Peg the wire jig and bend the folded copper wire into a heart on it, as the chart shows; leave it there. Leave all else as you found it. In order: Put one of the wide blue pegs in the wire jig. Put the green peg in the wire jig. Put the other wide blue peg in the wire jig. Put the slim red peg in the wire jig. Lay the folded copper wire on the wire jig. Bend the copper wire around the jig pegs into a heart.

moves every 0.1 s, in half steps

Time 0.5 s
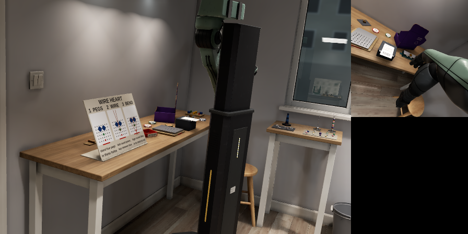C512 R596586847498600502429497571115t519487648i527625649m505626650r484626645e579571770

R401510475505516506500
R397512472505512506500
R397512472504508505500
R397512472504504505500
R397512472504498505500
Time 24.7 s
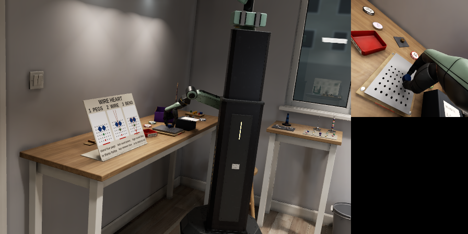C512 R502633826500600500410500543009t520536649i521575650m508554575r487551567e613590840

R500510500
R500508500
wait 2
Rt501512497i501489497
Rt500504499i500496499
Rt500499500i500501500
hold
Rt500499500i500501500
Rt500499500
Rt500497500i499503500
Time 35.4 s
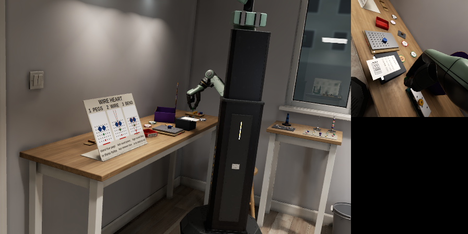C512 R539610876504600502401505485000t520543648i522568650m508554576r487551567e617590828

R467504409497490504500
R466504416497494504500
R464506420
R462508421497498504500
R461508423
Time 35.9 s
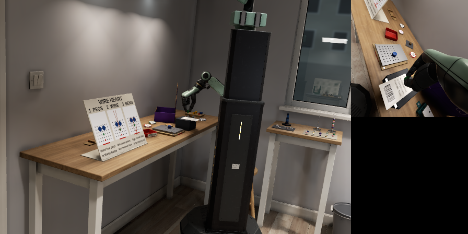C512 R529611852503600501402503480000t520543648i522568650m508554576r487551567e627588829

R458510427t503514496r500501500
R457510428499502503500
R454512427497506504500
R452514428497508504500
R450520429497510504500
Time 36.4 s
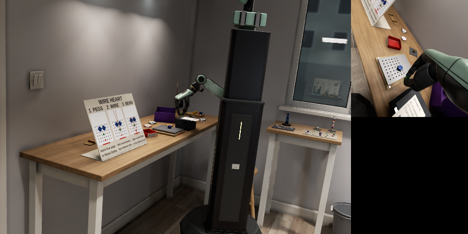C512 R518614833502600501401502484000t520543648i522568650m508554576r487552567e624589837

R445530427497512504500
R453544439497512504500
R468560458499508503500
R483564477
R494552492
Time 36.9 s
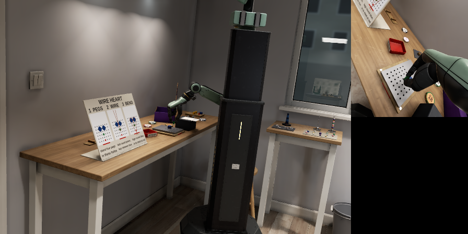C512 R507627819501600501400501492000t520543648i522568650m508554576r487552567e619590840

R499534498
R500516500
hold
hold
hold
R500502500
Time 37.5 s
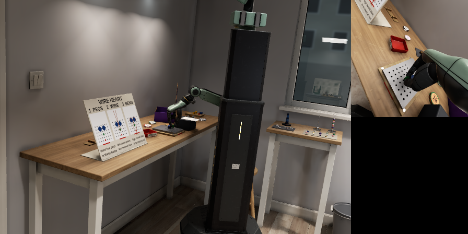C512 R507631819500600500400500492000t520543648i522568650m508554576r487552567e620590840

R499506498
R499508498
R500508500
R500508500
R500510500
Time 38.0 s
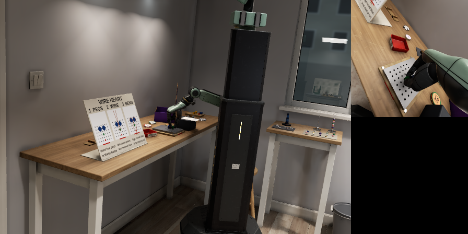C512 R507633819500600500400500492000t520543648i522568650m508554576r487552567e620590840

R500510500
R500508500
R500506500
hold
hold
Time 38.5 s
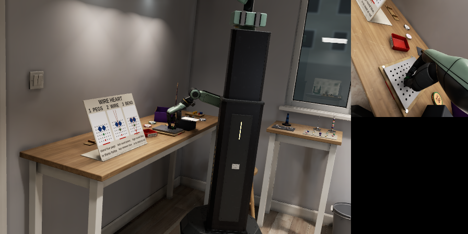C512 R507635819500600500400500492000t520543648i522568650m508554576r487552567e620590840

Rt501507498i501492498
Rt500499500i500499500
Ri500501500
hold
Rt501500500i500501500
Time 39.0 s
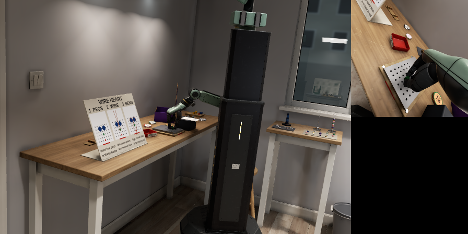C512 R507635819500600500400500492002t520541649i522570650m508554576r487552567e620590840

Rt500499500i500501500
Rt500496500i499504500
Ri499505499
hold
Rt501500500i499504500
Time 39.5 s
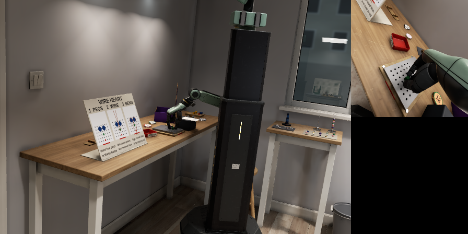C512 R507635819500600500400500492008t520537649i521574650m508554576r487552567e620590840

R500490500t500501500i500501500m500500502r500498504
R500474500t500502500i500501500m499498513r500497512
R500454500t500507499i501495499m499498512r500497510
R501438502t500501500i500500501m500499510r500499508
R512434518t500501500i500501500
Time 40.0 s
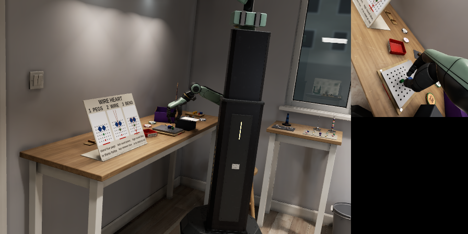C512 R507624820500600500400500492002t520541648i521574650m508552589r487548579e619590840

R534440546501502497500t499497501i499501501
R550450568500502496500t499494500i499503500m500500501
R557462581499502494500t500491500i499506500
R556470583502504495500t500496500i500502500
R552478583502506495500t500495500i499504500
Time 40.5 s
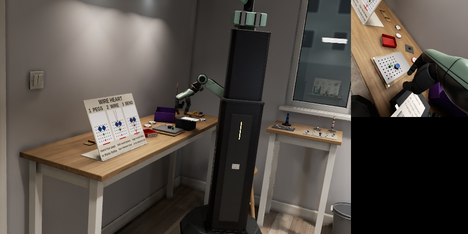C512 R521612839503600500400503495013t519534649i521578650m508552590r487549580e627589836

R546482582502508495500t500495500i499505500
R545486583502510495500i499505500
R543488584502510495500t500497500
R539492586502512495500
R536494588502514495500
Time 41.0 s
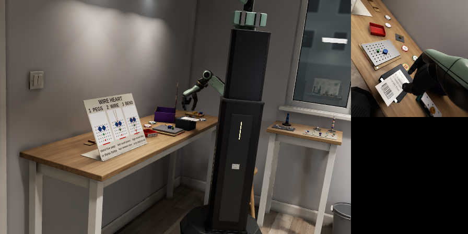C512 R533608862506600499400506505020t519529649i520583650m508552590r487549580e627588828

R533498591502518495500
R533502596503520496500
R533504600503520496500
R533506603501522497500
R529508605501524497500
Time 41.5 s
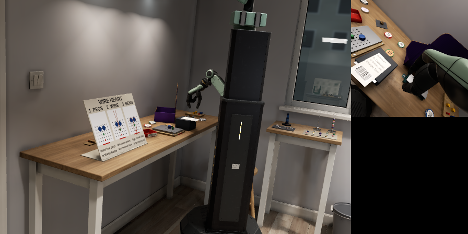C512 R542609886507600497403508521020t519529649i520583650m508552590r487549580e616590828

R526510607503526496500
R526512607503526496500
R526514607502526499500
R524516608503526501500
R523516606503526501500
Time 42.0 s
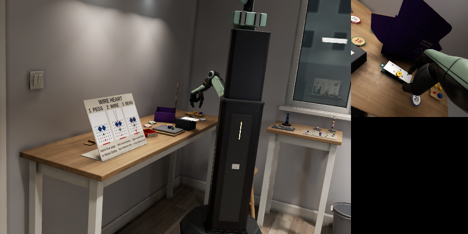C512 R549612915507600495411508544020t519529649i520583650m508552590r487549580e607591839

R523516606503526501500
R521516607504526500500
R521516607504526500500
R521514607504526500500
R523514606504524503500
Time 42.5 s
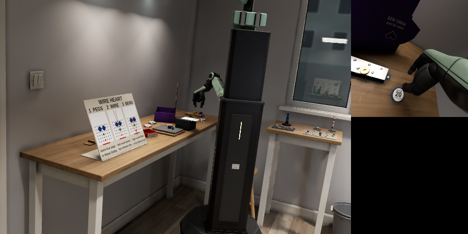C512 R555616947504600495425507566020t519529649i520583650m508552590r487549580e602589855

R523512606505522504500
R525512605505522502500
R526510607507520501500
R526508607506518503500
R526508604506518503500
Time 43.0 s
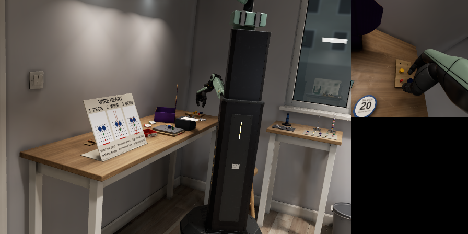C512 R562619975501600497438503579020t519529649i520583650m508552590r487549580e600584873

R523520585505514502500
R515540558505510502500
R507548530
R503542510504502500500
R501528502
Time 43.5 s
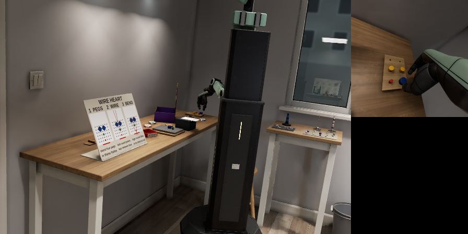C512 R565629986500600499443500582020t519529649i520583650m508552590r487549580e600581880

hold
hold
R498502501
R498514501
R501526502
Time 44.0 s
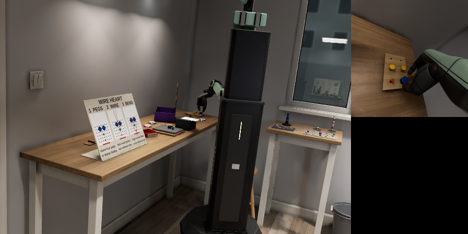C512 R565632986500600500443500582020t519529649i520583650m508552590r487549580e600581880

R501530502
R501528502
R500516500
hold
hold
Rt500503500i500497500
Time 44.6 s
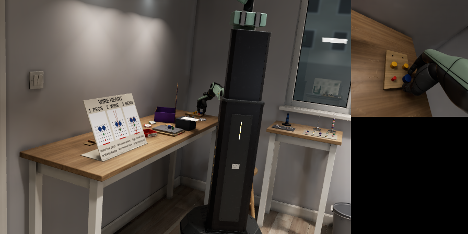C512 R565637987500600500443500582020t519529649i520583650m508552590r487549580e601582880

Rt500506500i501494500
Ri501494500
Rt500505500i501494500
Rt500504500i500494500
Rt500500499i500498500
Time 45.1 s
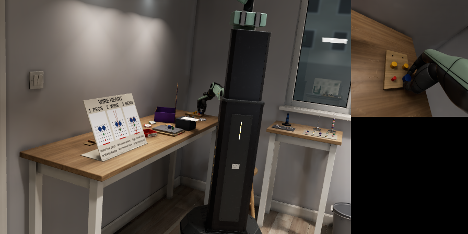C512 R565637987500600500443500582011t519535649i521576651m508552590r487549580e601582880

Rt501505498i501494498m500500498r500500499
Rt501512497i502488496m500499496r500500496
Rt501516496i502485495
Rm500500496r500500496
Rm500500496r500500497
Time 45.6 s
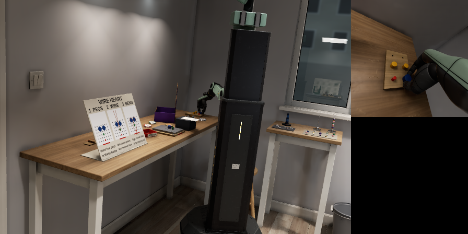C512 R565637987500600500443500582009t519536648i521575650m508552585r487549575e601582880

Rt502515496m500500496r500500497
Rm500500496r500500497
R500498500m500500496r500501497
R500486500
R500468500m500500496r500501497
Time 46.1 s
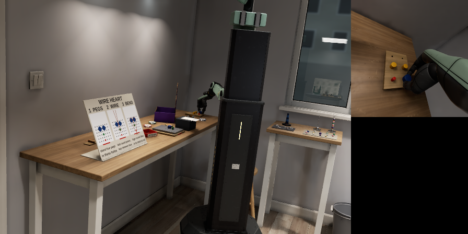C512 R565635987500600500443500582009t519536648i521575650m508552580r487549571e601582880

R500446500
R497430495m500501497r500501497
R490426473500502500500
R482434446497504499500
R475458420497504499500m500501499r500501499
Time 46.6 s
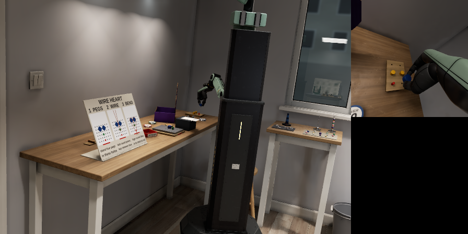C512 R563618981500600500445500583009t519536648i521575650m509553576r487551568e600583876

R469482405499504498500
R470494398497506499500
R472494397497506499500
R474496396497504499500
R474496396498504501500
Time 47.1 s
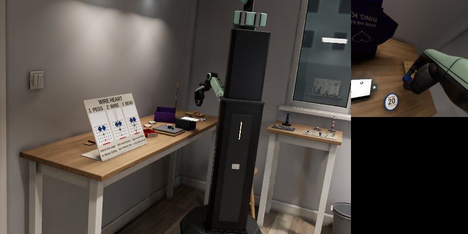C512 R554614951500600501449500586009t519536648i521575650m509554575r487551567e601589855

R474494396
R475494395497502499500
R476494397497502499500
R476494397497502499500
R475494395
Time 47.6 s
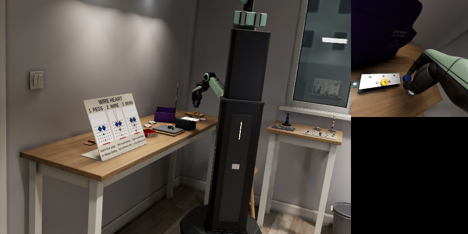C512 R547612922501600500452500588009t519536648i521575650m509554575r487551567e609591835

R475494395
R477496399
R476496401
R477498406
R475498411496496502500
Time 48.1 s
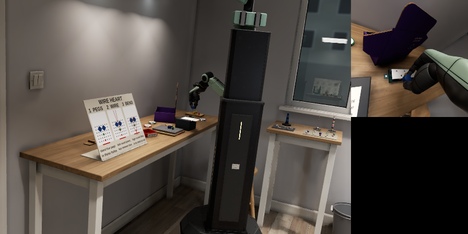C512 R541610896501600500451500587009t519536648i521575650m509554575r487551567e623589827

R475498416
R476500417497496499500
R474500418497494499500
R471502420497494499500
R468502420498494501500
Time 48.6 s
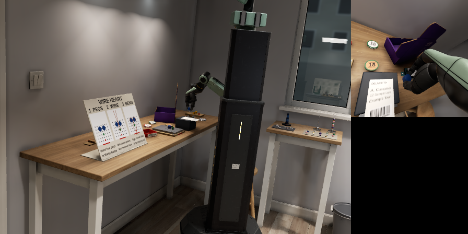C512 R534610873500600500448500585009t519536648i521575650m509554575r487551567e630588833

R467502418498492501500
R463504413497490499500
R457506412497488499500
R452508410497486499500
R448510408497484499500
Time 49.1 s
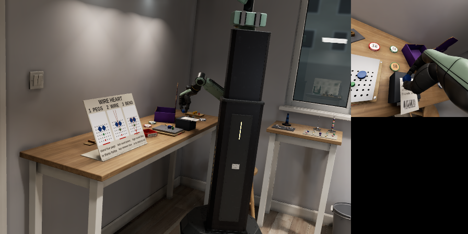C512 R522611849500600500439500579009t519536648i521575650m509554575r487551567e623589840

R445512409498482501500
R441514411498482501500
R436516414498480501500
R432520421497478499500
R434528429497478499500
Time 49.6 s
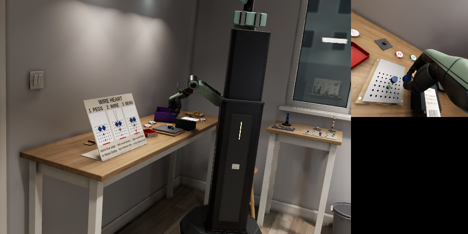C512 R505616826500600500426500567009t519536648i521575650m509554575r487551567e607591838

R445540441498482501500
R465558460499488503500
R481564478499492503500
R494554492
R499536498
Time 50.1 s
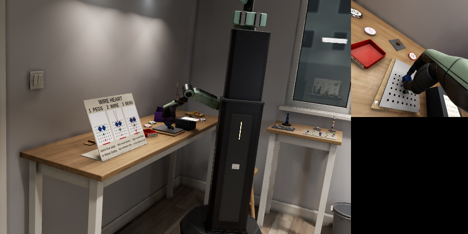C512 R498629819500600501421500561009t519536648i521575650m509554575r487551567e602590836

R500518500
hold
hold
hold
R500504500
R500508500
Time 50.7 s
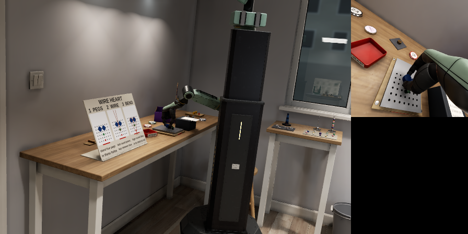C512 R498631819499600500421499561009t519536648i521575650m509554575r487551567e603591836

R500510500
R500508500
R500508500
R500508500
R500510500
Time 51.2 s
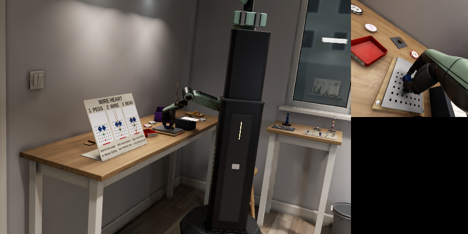C512 R498634819499600500421499561009t519536648i521575650m509554575r487551567e604591837

R500510500
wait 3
Rt501509498i501491498
Rt500502500i500499500
Rt500499500i500501500
R500502500
Rt500499500i500501500
Rt500499500
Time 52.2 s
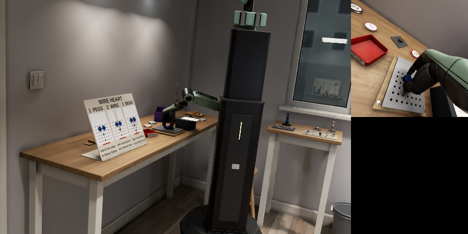C512 R498635819499600500421499561013t519534649i521577650m509554575r487551567e604591837

Rt500497500i499503500
Ri499504500
hold
Rt501500500
R500494500
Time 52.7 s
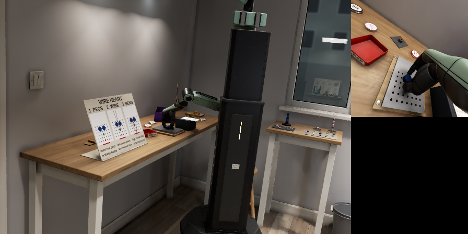C512 R498635819499600500421499561017t519531649i520580650m509554575r487551567e604591837

R500478500t500501500i500501499
R501456502t500503500i500497500m499499514r500497513
R504438503t500505500i501495500
R514430513499504498500i501494500
R540438537497514495500t500504500
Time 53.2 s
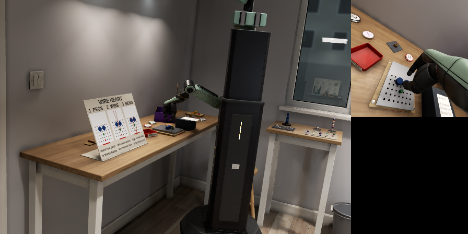C512 R501620821500600499422500563009t520536649i521575650m508553589r487548580e603591836

R562450560497520495500t500502500m500500501
R571462573497520495500t500499500i500501500
R573470581496518493500t500501500i500499500
R567474587496516493500t500506498i500494498m500500498r500500498
R561478588497512495500t501512497i501488497m500500496r500500496
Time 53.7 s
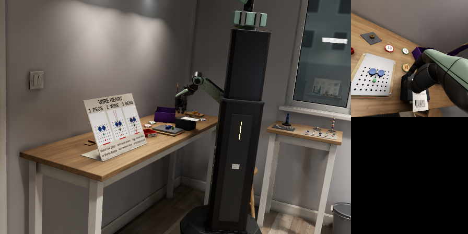C512 R519611842504600494434507575003t520540648i521571649m508553588r487548579e615590840

R555482589500508496500t500499501i500502501m500500501r500500501
R549486587501506497500t500495502i499506502m500500502r500500502
R539490581501502497500t499493502
R534492575501498497500
R530494572
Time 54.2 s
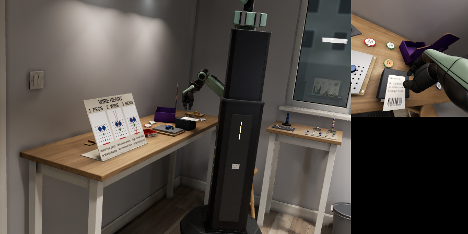C512 R531607864506600493436509576007t519538649i521575650m508553589r487549580e624589836

R525496573502496499500
R524498574502494499500
R524500574502492499500
R524502574502492499500
R521502573503492501500
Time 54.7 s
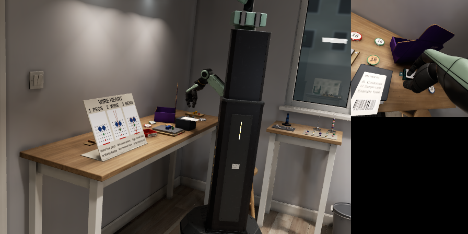C512 R538607884506600493430510571007t519538649i521575650m508553589r487549580e622589830

R520502575503490501500
R519504578503488501500
R521506582503486501500
R522508588503484501500
R521510593503484501500
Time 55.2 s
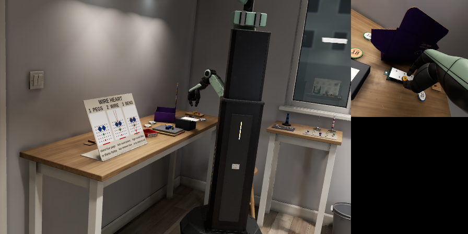C512 R544609908506600495421508561007t519538649i521575650m508553589r487549580e611590833

R522512600503482501500
R524512603503480501500
R525514605504478503500
R525516605504476503500
R527516606504476503500
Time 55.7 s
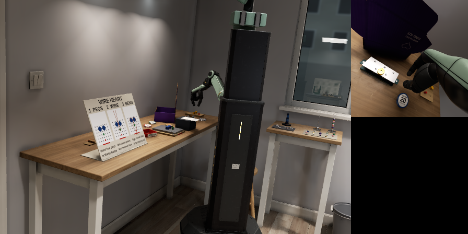C512 R549612934505600497411506545007t519538649i521575650m508553589r487549580e602589853

R527516606502478504500
R526518604502478504500
R526518604504476503500
R525518598504478503500
R524518591502480504500
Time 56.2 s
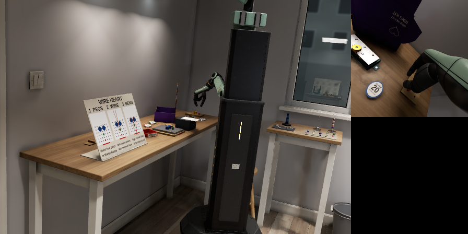C512 R557618965502600499402502522007t519538649i521575650m508553589r487549580e600582879

R519526578502482504500
R514540556504488503500
R509548534503494501500
R504546512
R500532500
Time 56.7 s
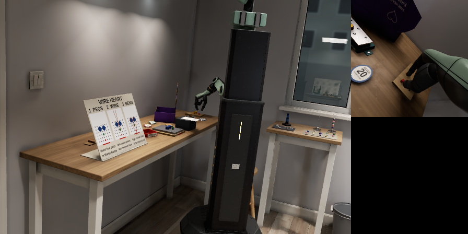C512 R560629976500600499401500513007t519538649i521575650m508553589r487549580e601575893

R498516496502500499500
hold
hold
R500514500
R500528500
